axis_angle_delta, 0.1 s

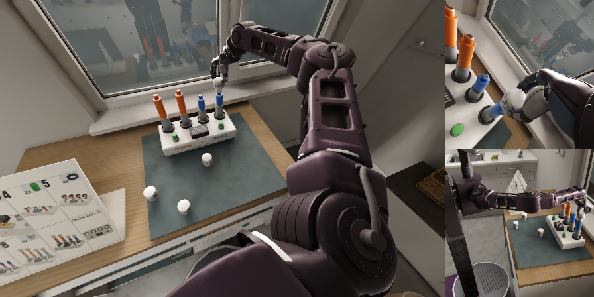R 627 -412 253, 0 3 -100, 100 7 0, 33, tips 13 15 104, 19 61 105, 5 60 105, -8 36 47, -18 35 43. Base. Head -37 51. Camera 133 -58 593, 49 -37 -79, -60 -80 0

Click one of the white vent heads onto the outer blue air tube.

position: 0.0 -0.1 -1.2; rotation: -0.93 0.20 -0.32 0.1; gripper: 1.8; thumb: 0.3 3.1 -1.0; index: -0.2 -1.7 -0.5; middle: 0.0 -1.5 -0.6; ring: 0.0 -0.1 0.0; little: 0.0 -0.1 0.1
base: 0.0 0.0 0.0
